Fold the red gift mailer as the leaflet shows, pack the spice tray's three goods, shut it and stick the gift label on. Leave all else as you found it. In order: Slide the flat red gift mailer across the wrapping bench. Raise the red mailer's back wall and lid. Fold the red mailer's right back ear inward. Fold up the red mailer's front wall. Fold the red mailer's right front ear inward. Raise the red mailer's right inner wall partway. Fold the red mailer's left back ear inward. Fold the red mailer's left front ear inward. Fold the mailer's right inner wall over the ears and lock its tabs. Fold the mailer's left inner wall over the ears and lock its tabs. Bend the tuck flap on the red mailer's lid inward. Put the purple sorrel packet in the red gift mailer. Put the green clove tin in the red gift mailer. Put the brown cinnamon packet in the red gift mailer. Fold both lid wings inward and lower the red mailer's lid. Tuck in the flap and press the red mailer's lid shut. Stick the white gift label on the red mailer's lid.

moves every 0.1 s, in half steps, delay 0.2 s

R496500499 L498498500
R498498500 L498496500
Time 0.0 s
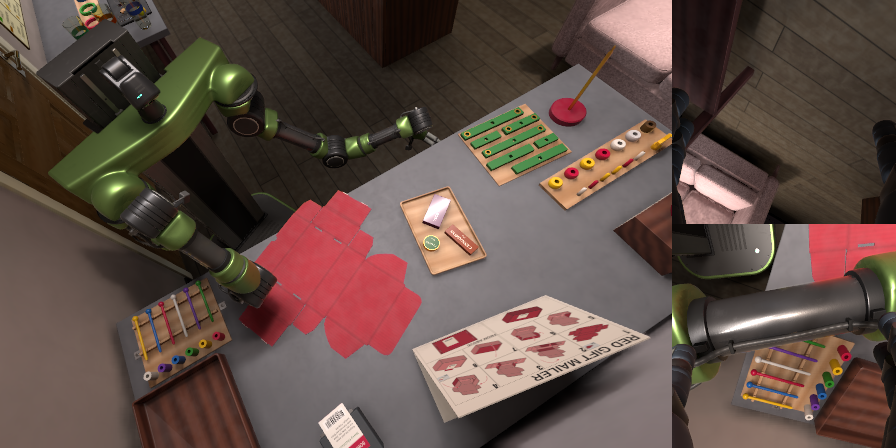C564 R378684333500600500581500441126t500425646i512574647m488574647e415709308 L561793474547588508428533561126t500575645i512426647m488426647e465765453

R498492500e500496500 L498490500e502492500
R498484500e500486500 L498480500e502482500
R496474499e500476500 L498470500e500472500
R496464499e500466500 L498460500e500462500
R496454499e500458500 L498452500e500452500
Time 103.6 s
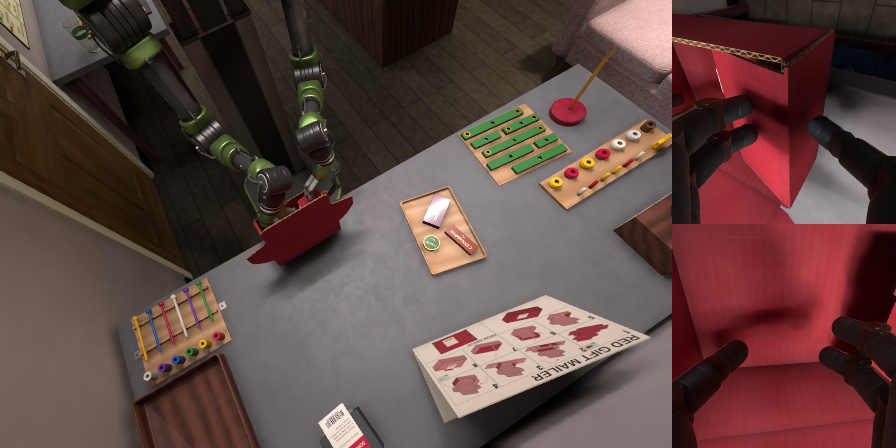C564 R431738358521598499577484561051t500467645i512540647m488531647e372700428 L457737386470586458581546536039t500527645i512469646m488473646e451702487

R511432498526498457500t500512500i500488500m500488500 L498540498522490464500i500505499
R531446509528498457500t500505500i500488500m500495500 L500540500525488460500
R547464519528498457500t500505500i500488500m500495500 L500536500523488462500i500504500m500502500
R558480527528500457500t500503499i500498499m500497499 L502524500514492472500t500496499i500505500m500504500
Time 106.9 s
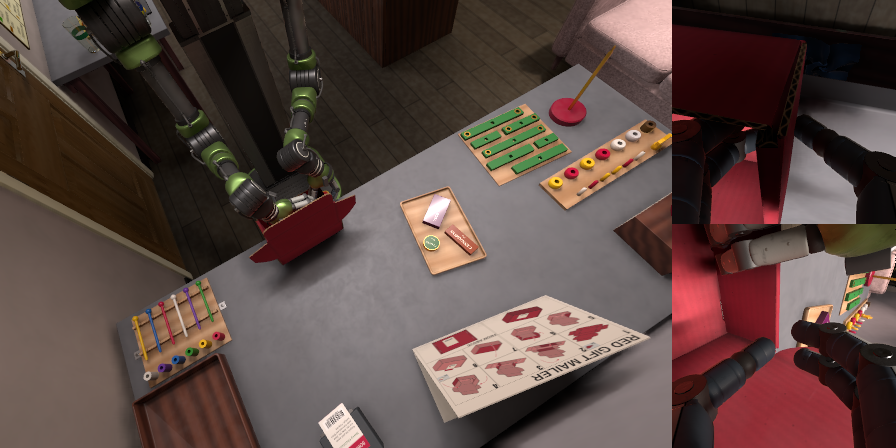C564 R454722368575557534543419540012t500485645i512514646m488514647e370699423 L460747386500594466587517546014t500514643i512483645m488484645e449702483

L495504497i500497500
L496506499t500501502i500502501m500503501
L500504502
L502500502
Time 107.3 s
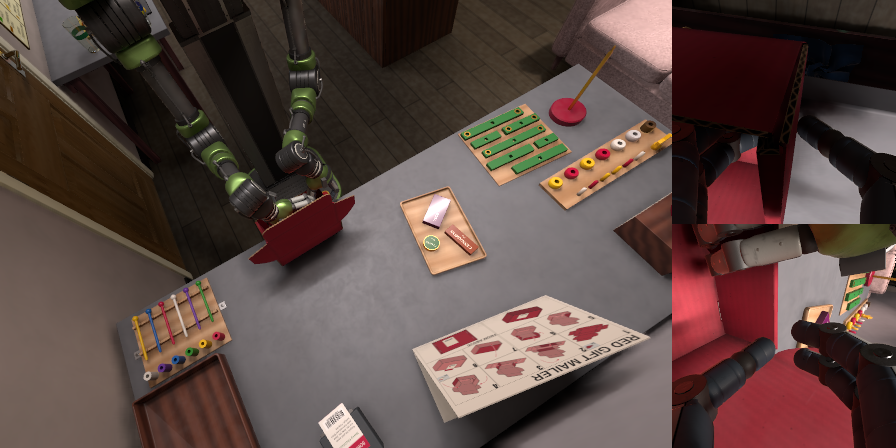C564 R454722368575557534543419540012t500485645i512514646m488514647e370699423 L459748386500594466587517546021t500518643i512479646m488480646e448702482

L503498503t500497501i500504500m500505500
L503496503t500496501i500505500m500505500
L505496505t500496500i500505500m500501500
Lt500499499i500501500m500502499
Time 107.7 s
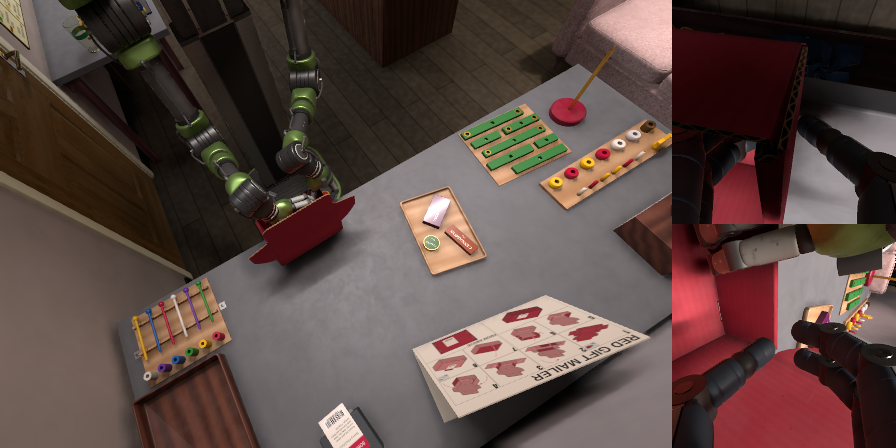C564 R454722368575557534543419540012t500485645i512514646m488514647e370699423 L459748386500594466587517546017t500518645i512482647m488484647e448702482

L505496505t500487494i500509496m500511495
Lt500476488i500518492m500521491
Lt500469482i500524488m500526487
Lt500471483i500523489m500525488
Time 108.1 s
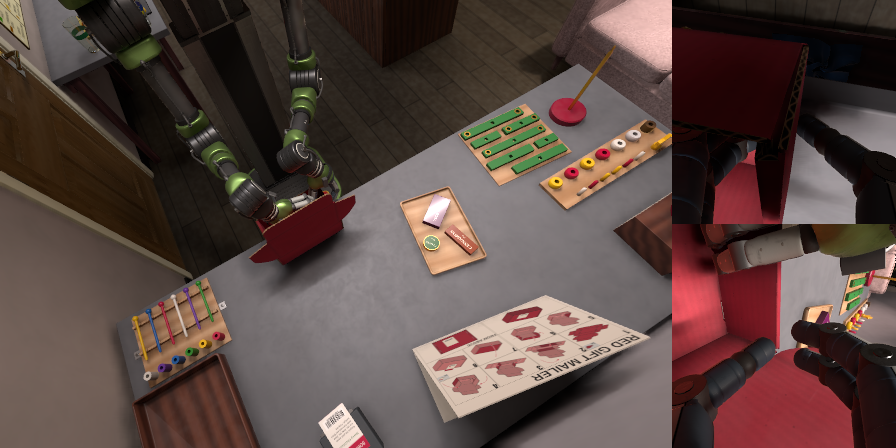C564 R454722368575557534543419540012t500485645i512514646m488514647e370699423 L459748386500594466587517546014t500516645i512484646m488485647e449702483

Lt500476487i500518492
Lm500522490
Lt500477487
hold
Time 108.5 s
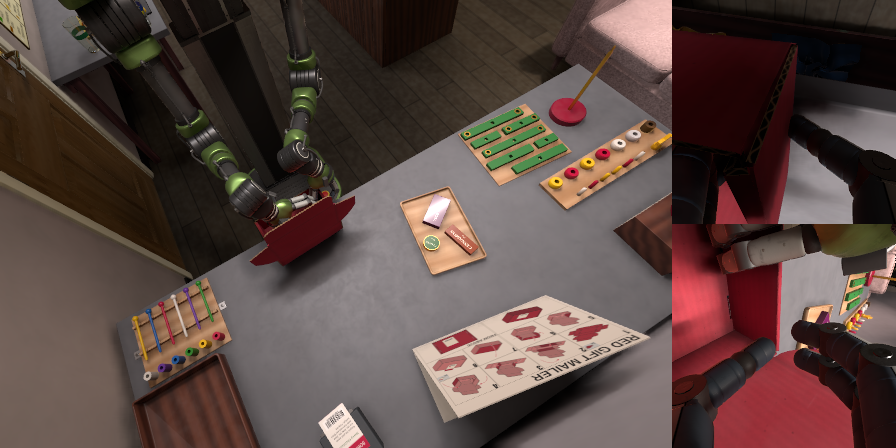C564 R454722368575557534543419540012t500485645i512514646m488514647e370699423 L460748386500594466587517546003t500510642i512489644m488490645e449702483

hold
hold
L499498504
L501498506
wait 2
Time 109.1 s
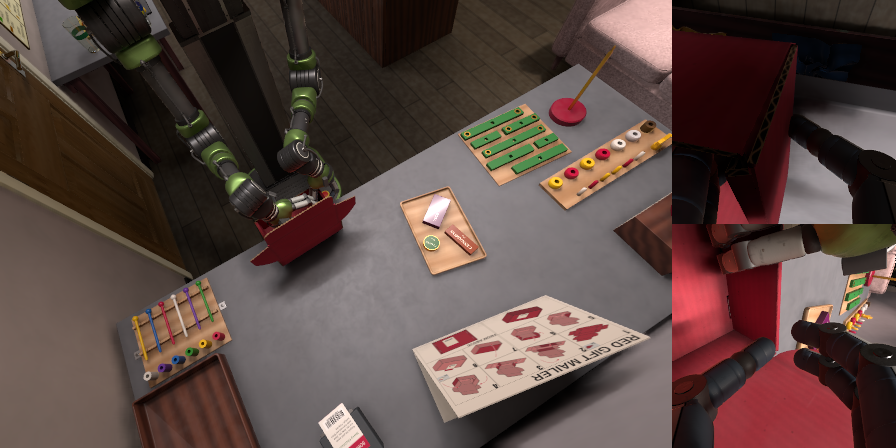C564 R454722368575557534543419540012t500485645i512514646m488514647e370699423 L460747386500594466587517546003t500510643i512489644m488490645e449702483

hold
L500498502
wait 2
R527500516503498497500 Lt500482491i500515494m500518492
R553502530504498493500 Lt500488495i500510496m500513494
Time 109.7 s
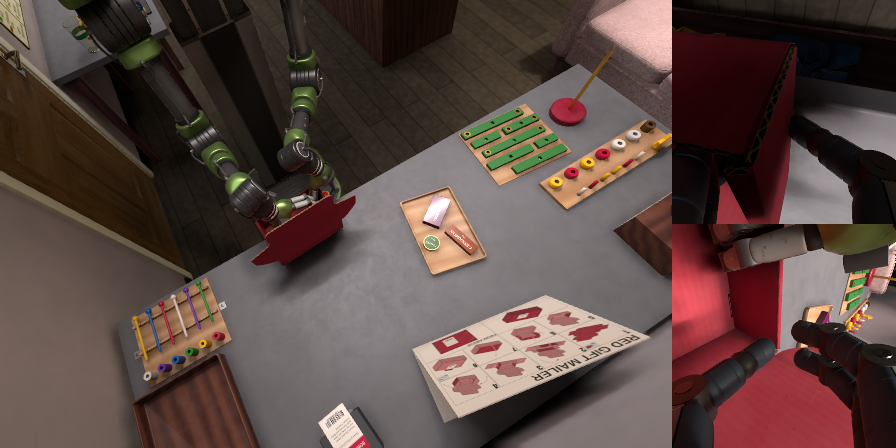C564 R454722368575557534543419540012t500485645i512514646m488514647e370699423 L460747387500594466587517546003t500510643i512489644m488490645e449702483

R576504544506498489500 Lt500492497i500506497m500509496
R585506550507498487500 Lt500495498i500504498m500507497
R583516549507498487500 Lt500496499i500503499m500506498
R574526543507498487500 Lt500497499i500502499m500505498
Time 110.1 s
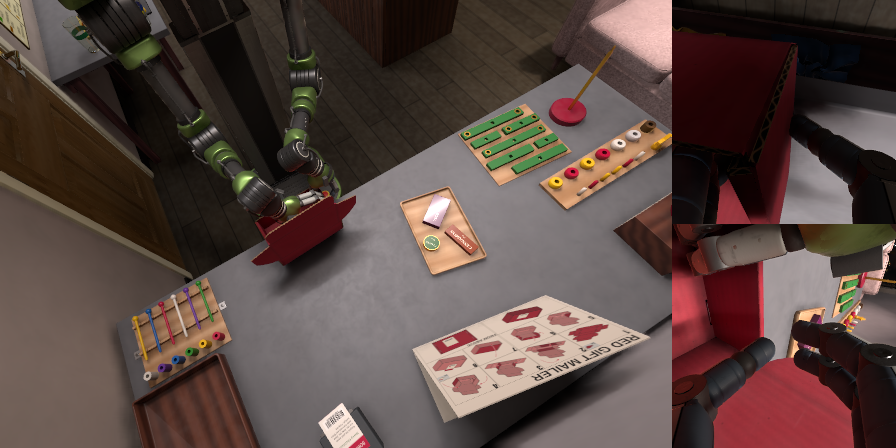C564 R462723372576553536540417539012t500485645i512514646m488514647e372699423 L460747387500594466587517546004t500511643i512489645m488490646e449702483

R550534532 Lt500498500i500501500
R527538518 Lt500498500m500504498
R510536508501500496500
R501536504 Lm500504499
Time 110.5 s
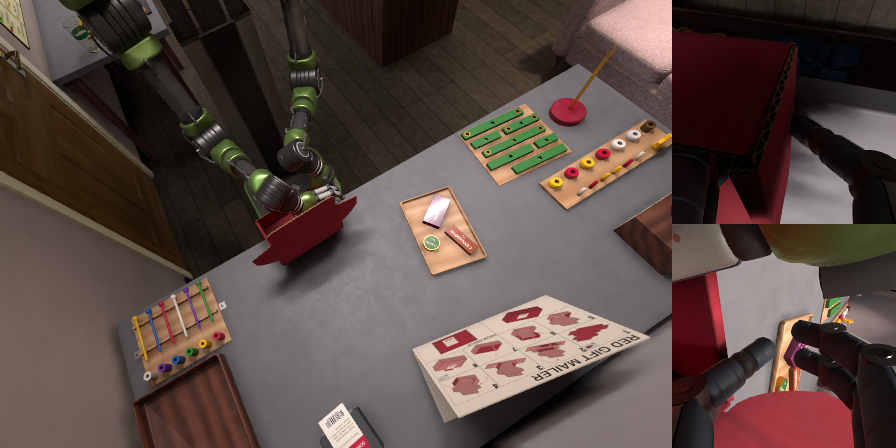C564 R473727378579548539534413536012t500485645i512514646m488514647e374698424 L460747387500594466587517546006t500512644i512488645m488489646e449702483

R500532502t500495502 Li500501500
Rt500491504 Lm500502499
Rt500486505 Lt500495498m500502499
Rt500482506 Li500502500
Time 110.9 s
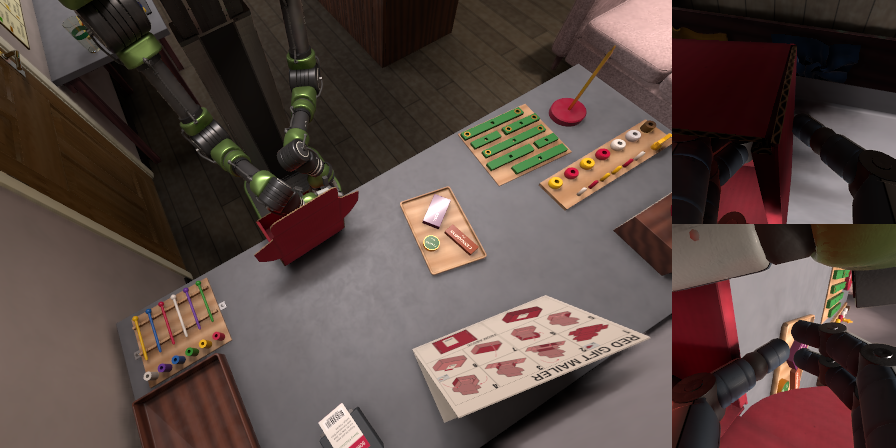C564 R473730378580547538533413537001t500496641i512514646m488514647e374698424 L460747387500594466587517546007t500514645i512488645m488491646e449702483

Rt500479507 Li500501500m500502500
Rt500476507
Rt500474508
Rt500472507 Li500502499
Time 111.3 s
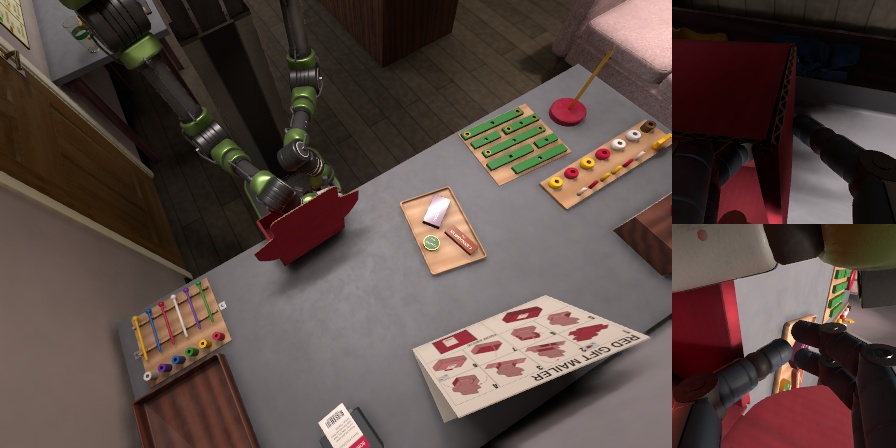C564 R473730378579547538534413537000t500497641i512514646m488514647e375698424 L460747387500594466587517546007t500513645i512489646m488490646e449702483

R501516504504498499500t500471507 Lt500493497i500504498m500504498
R508500510505490495500t500470506 Lt500483492i500511495m500512495
R513480513508484492500t500470506 Lt500474485i500519491m500520490
R510462510511482486500t500471505 L500498500t500471483i500521490m500522489
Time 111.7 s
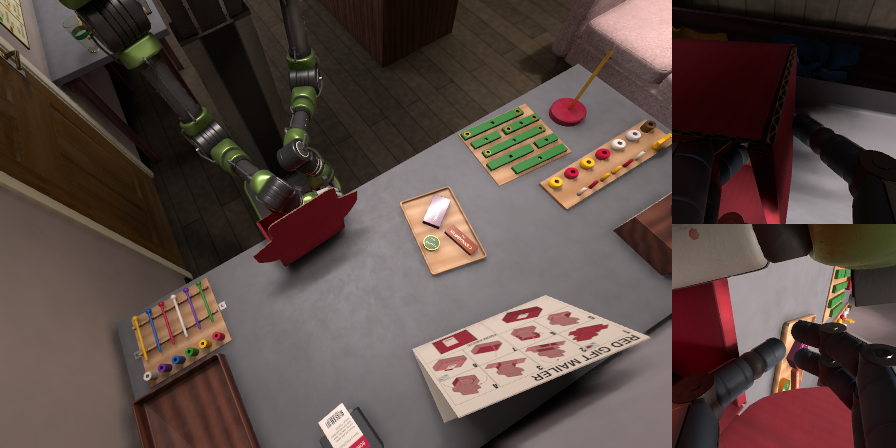C564 R473729378579548538534414537005t500492643i512514646m488514647e375698424 L460747387500594466587517546006t500513645i512489645m488491646e449702483

R498450502514486483500t500476503 Lm500521489
R469446483512492484500t500485502 Lt500473484
R442448467t500489499i500506501m500506500 L500496500
R431462458497500497500t500510498 L509498488500502500500t500474485i500521489
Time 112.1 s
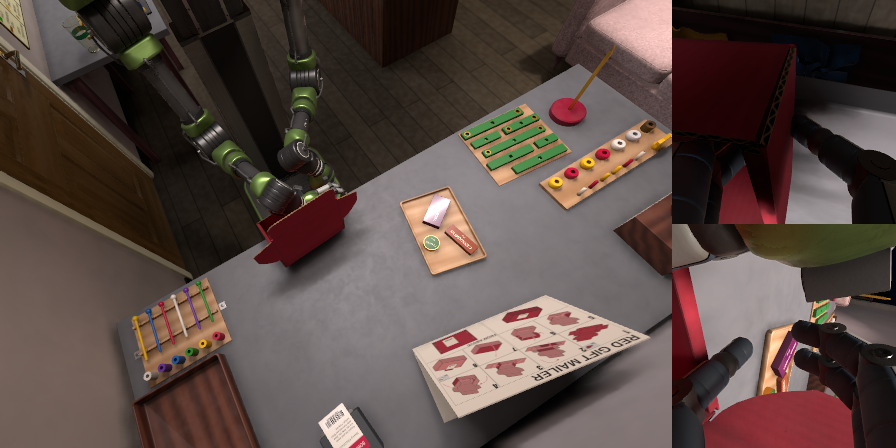C564 R475724380578541546527410535032t500465649i512514646m488514647e376697422 L460748387500594466587517546003t500511644i512490645m488491646e449702483

R432478456489504506500t500516497i500505500 L523498472500506500500
R433490450480508516500t500517498 L532498456500508500500
R431498442473512521500t500510498 L538498449500508500500
R426506435470514526500i500501500 L540500447500508500500
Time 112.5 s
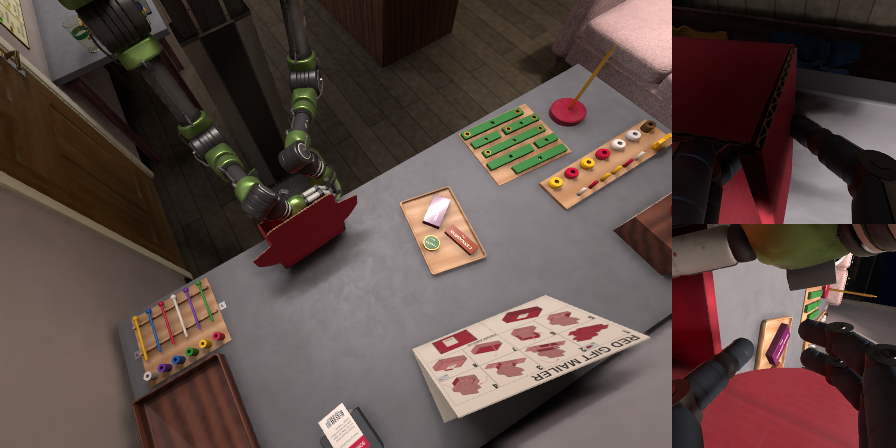C564 R465718373579541545526410536030t500472647i512519647m488519647e373698421 L461747384499594466588517545003t500511644i512490645m488491646e449702482

R426518435466516525500 L538498449t500480489i500516492m500517492
R436542445465516527500 L529498463498506500500t500493497i500506498m500506498
R451570461465516527500 Lt500501500i500499500m500499500
R474594478465516527500 Lt500502500i500498500m500498500
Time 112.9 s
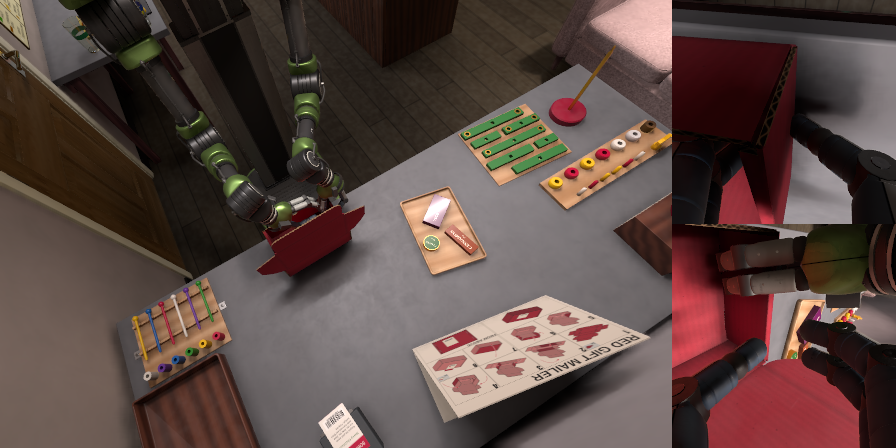C564 R454720363576557532539421547024t500479646i512520646m488520647e371698421 L467747376498594467589517542003t500511644i512490645m488491646e450700474

R491606494465516527500 L502494500498500502500t500503500i500497500m500497500
R503608505468514526500 L502470502494500511500t500503500i500496500m500496500
R507600508470512524500 L503444503489502520500t500510501i500491501m500489500
R507586508473510521500 L503422503485502530500t500508501
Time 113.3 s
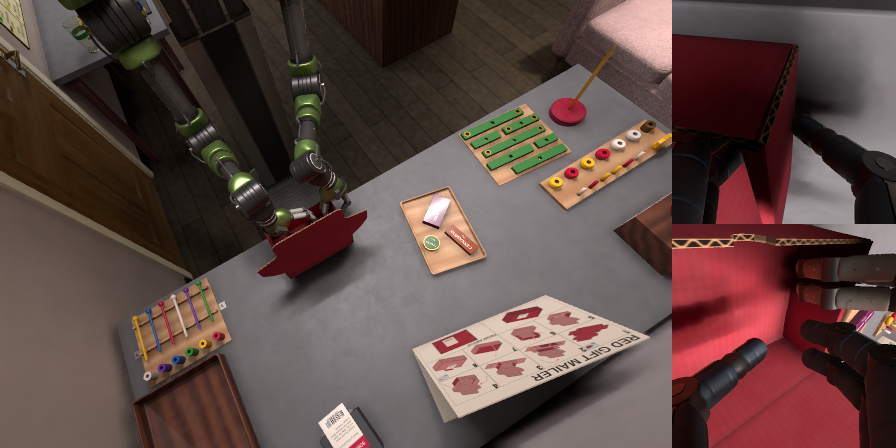C564 R450734359568571514554437556024t500479645i512520646m488520647e368700426 L469747374497594466590517540010t500514644i512487645m488488646e451699472

R507568506478510516500 L505410503482504533500t500507501i500493501
R505546505485506511500 L503406505480504535500
L505408505480504535500t500504500i500495500m500495500
Rt500497501 L508426508484500533500t500512500i500488500m500488500
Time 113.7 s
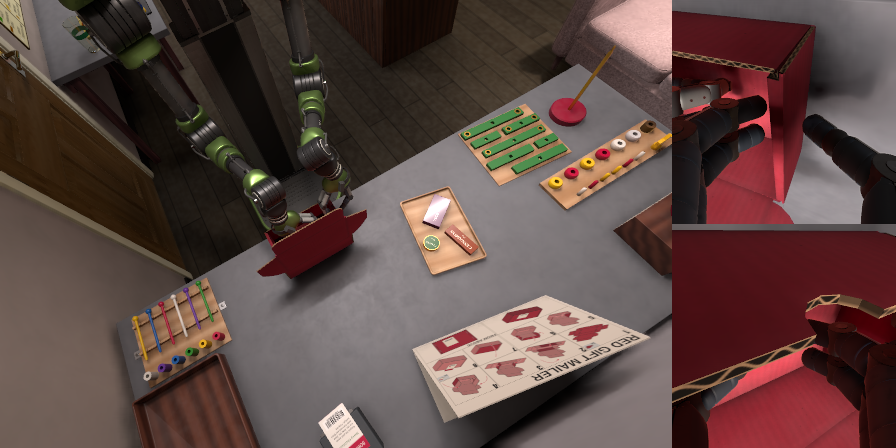C564 R451747359561579500563451560022t500480645i512520646m488520647e367701431 L469736374484590459587533537027t500523645i512479646m488478646e452700474

Rt500494502 L514448511489494532500t500520500i500480500m500480500
Rt500493503 L521462517492490535500t500520500i500480500m500480500
Rt500492503 L527466524493486539500
Rt500490504 L531466527494484546500
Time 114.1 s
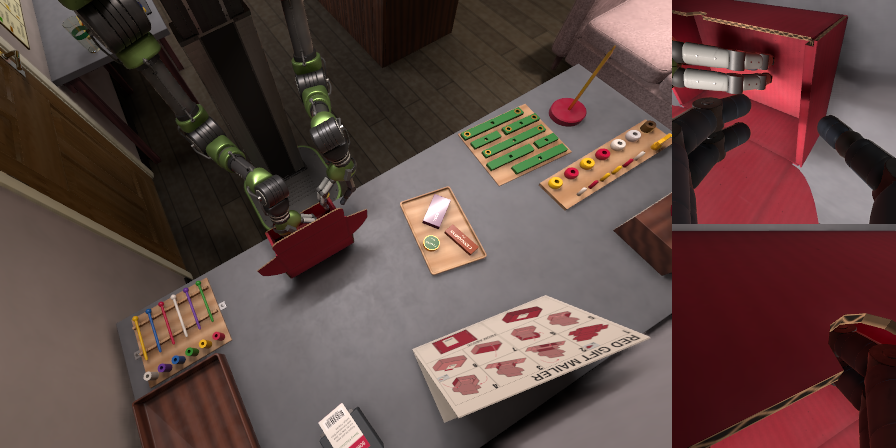C564 R451748358559580497565454561018t500484643i512520646m488520647e368701431 L470725375469582452579550534055t500537645i512465647m488464647e455700475

Rt500489504 L533466528494484548500i500497500
Rt500488504 L534464524492482547500
Rt500488504 L535464520490482547500
Rt500487504 L534462512488482546500
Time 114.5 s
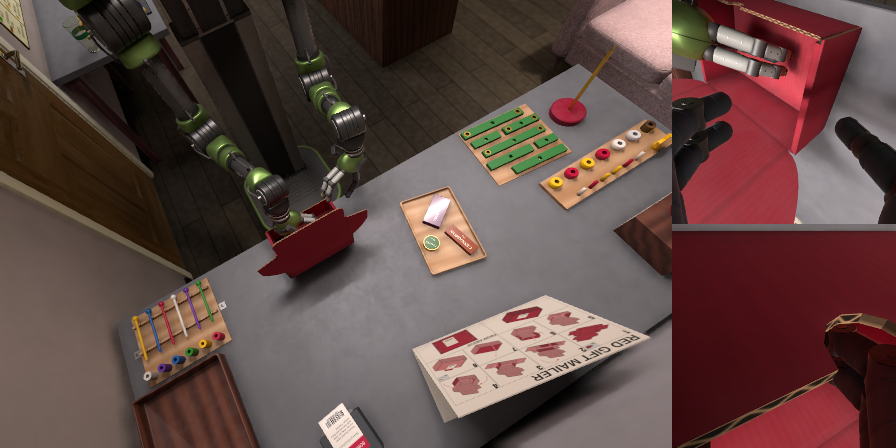C564 R451748359559580497565455561019t500484644i512520646m488520647e368701431 L474719379455571446562568538075t500546645i512455647m488455647e458700476

Rt500486504 L534462503486482546500
Rt500485504 L534462493487480548500
Rt500484505 L532464485489480549500
L528466474491482549500
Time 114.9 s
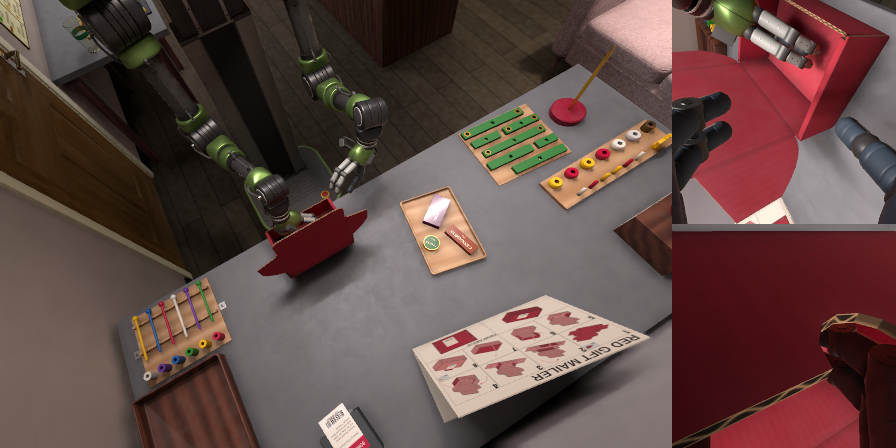C564 R451748359559580497565455561020t500483644i512520646m488520647e368701431 L479713380445555437540583538075t500547645i512455647m488454646e462700478

Rt500483505 L526470467493484550500
Rt500483504 L523472462497486551500
Rt500482504 L521474462499486551500
L521474462499486551500
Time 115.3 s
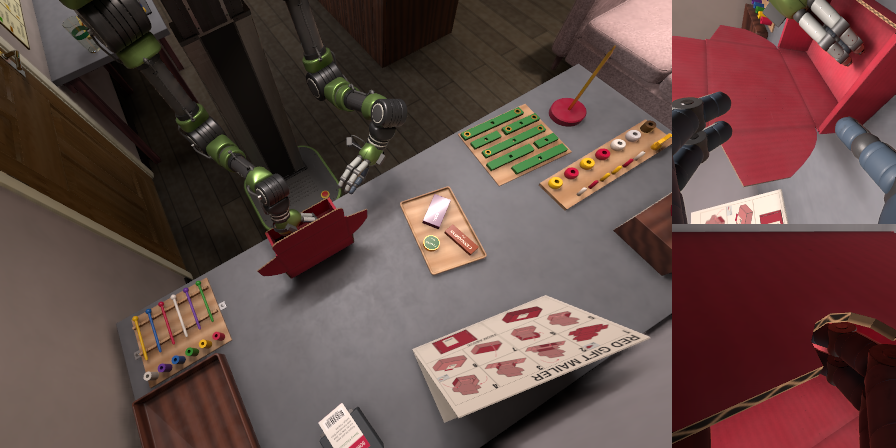C564 R451748359559580497565455561021t500482645i512520646m488520647e368701431 L483708376440537429513592537075t500547645i512455647m488454646e466699476

Rt500481504 L519474461497486551500
L519474459497484551500
Rt500480504 L519474459495484550500
Rt500479504 L519474461495482550500
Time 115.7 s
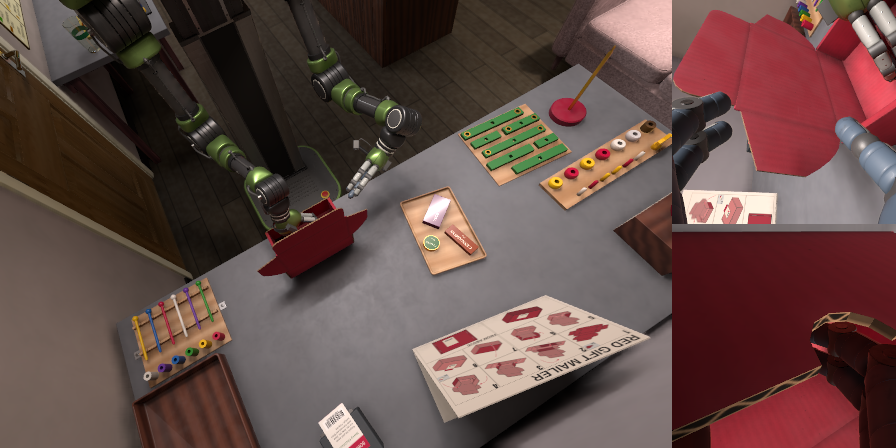C564 R451748359559581497565455561021t500482645i512520646m488520647e368701431 L486704370437519424485592536075t500547645i512455647m488454646e471696472

L519474461494482548500
Rt500479504 L516476463494482546500
Rt500478504 L516478465493484541500
L513480470494486536500
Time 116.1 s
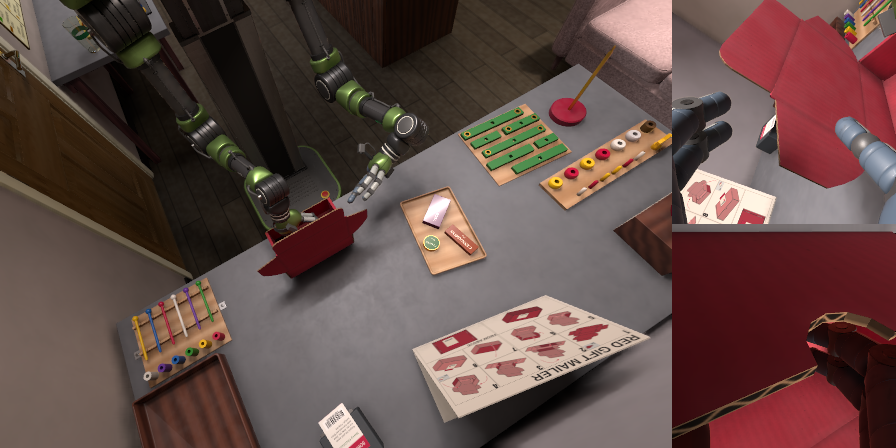C564 R451747359559581497565455561022t500481645i512520646m488520647e368701431 L489699364442501419459586531075t500547645i512455647m488454646e474695470

L511484476496490528500
Rt500477503 L505490485498494518500
hold
L501498496499498504500
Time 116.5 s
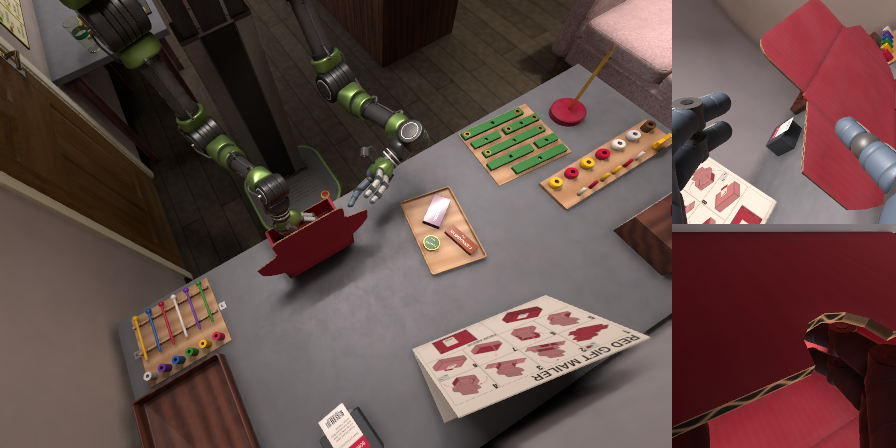C564 R451747359559580497565455561022t500481645i512520646m488520647e368701431 L492696360449489415441577525075t500547645i512455647m488454646e475694469

Rt500477504
hold
Rt500477504
L498500500
Rt500476504
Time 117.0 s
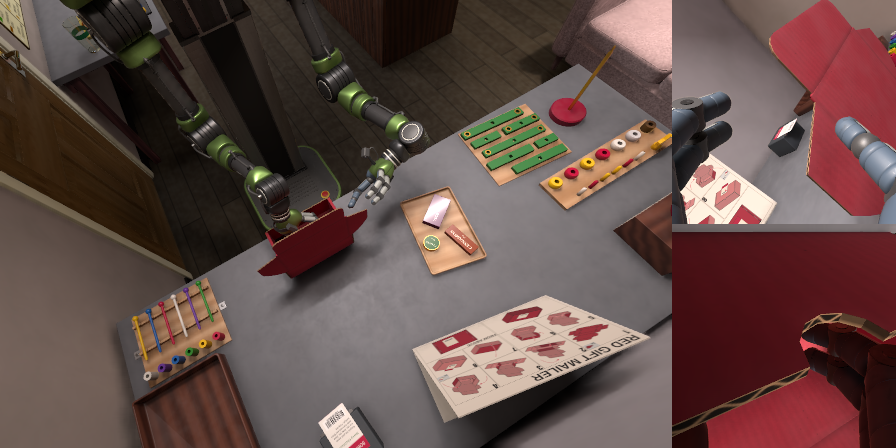C564 R451747359559580497565454561023t500480645i512520646m488520647e368701431 L492696359450487414439576524075t500547645i512455647m488454646e476694468

L497500497
L495502497
hold
Rt500476504
hold
Rt500475504
hold
